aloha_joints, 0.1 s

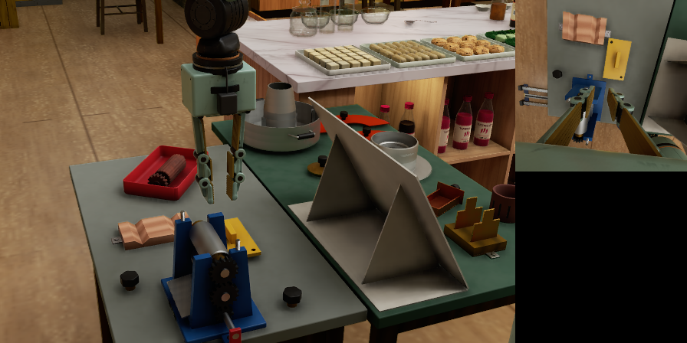R joints 48 33 114 1 33 -139, 493 -501 194, 0 2 -100, -100 -1 0, 34. Torso joints 160. Base. Camera 811 558 756, -31 -85 -43, -94 34 1
[0.831, 0.583, 1.993, 0.024, 0.573, -2.430, 0.19, 0.160, 0.000, 0.000, 0.000]

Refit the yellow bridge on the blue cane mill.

[0.886, 0.632, 1.972, -0.002, 0.537, -2.463, 0.19, 0.160, 0.000, 0.000, 0.000]
